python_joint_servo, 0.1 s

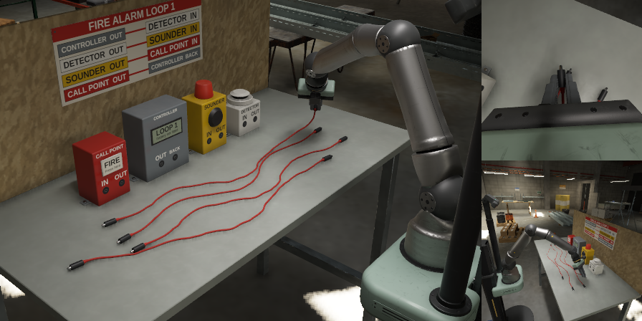R joints 21 29 -1 93 -37 35 64, 614 -306 105, 30 -49 -82, -85 -52 0, 12. Torso joints 461. Camera -378 1215 857, 58 -67 -47, -76 -66 0
arm.servo_j([0.359, 0.509, -0.014, 1.617, -0.647, 0.609, 1.119])
arm.gripper.move(0.012)
torso.move(0.461)

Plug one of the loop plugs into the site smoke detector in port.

arm.servo_j([0.381, 0.495, 0.055, 1.635, -0.633, 0.553, 0.988])
arm.gripper.move(0.000)
